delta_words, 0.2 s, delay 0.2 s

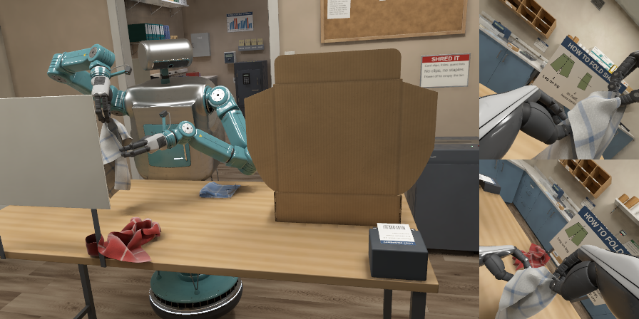R -447 194 1304, 0 100 0, 6 0 -100, 0, tips 17 42 123, 21 57 125, 4 56 124. L -398 299 1286, -98 17 -11, -12 0 99, 10, tips 15 -35 124, 21 -59 125, 4 -61 125. Base. Camera 536, -2 27 96, 100 7 0

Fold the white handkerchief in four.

R right 0t500505498i500494498m500498499 L tipaway 0 close 6t500495499i500505499m500503500
